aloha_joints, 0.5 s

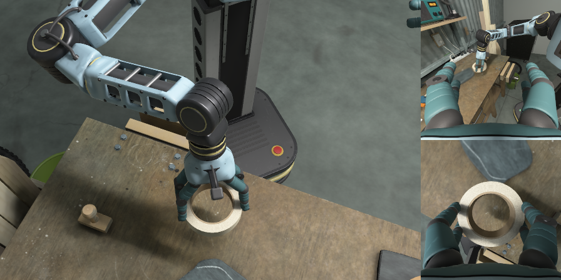R joints 45 67 -40 115 -117 91 -38, 492 -331 113, 31 -8 -95, -24 -97 0, 98, tips 19 -57 132, 19 57 132, -19 57 132, -19 -56 132. L joints 59 23 -22 85 -64 92 -144, 476 45 359, -24 -94 -25, -95 28 -13, 112, tips 19 66 131, 19 -66 131, -19 -66 131, -19 66 131. Torso joints 745. Camera 745 -452 850, -44 20 -87, 41 91 1
[1.032, 0.409, -0.386, 1.491, -1.112, 1.609, -2.520, 1.00, 0.019, 0.066, 0.131, 0.019, -0.066, 0.131, -0.019, -0.066, 0.131, -0.019, 0.066, 0.131, 0.780, 1.174, -0.702, 2.015, -2.040, 1.589, -0.671, 0.88, 0.019, -0.057, 0.132, 0.019, 0.057, 0.132, -0.019, 0.057, 0.132, -0.019, -0.056, 0.132, 0.745]

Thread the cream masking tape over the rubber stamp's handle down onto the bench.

[1.033, 0.409, -0.386, 1.489, -1.112, 1.609, -2.521, 1.00, 0.019, 0.066, 0.131, 0.019, -0.066, 0.131, -0.019, -0.066, 0.131, -0.019, 0.066, 0.131, 0.605, 1.655, -0.653, 2.032, -1.816, 1.337, -0.502, 0.74, 0.019, -0.037, 0.135, 0.019, 0.025, 0.134, -0.019, 0.025, 0.134, -0.019, -0.026, 0.134, 0.745]
